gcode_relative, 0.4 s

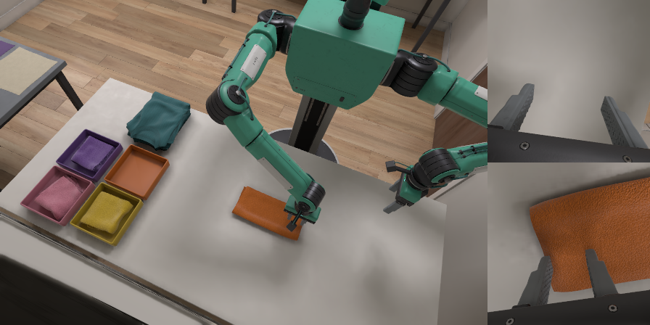R 557 81 36, 1 -1 -100, -2 -100 1, 39. L 435 327 203, 8 -10 -99, -99 9 -9, 79. Base. Camera 973 8 1049, -47 -17 -86, -40 92 4

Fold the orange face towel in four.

T1 G91 G1 X-0.3 Y-0.2 Z-7.1
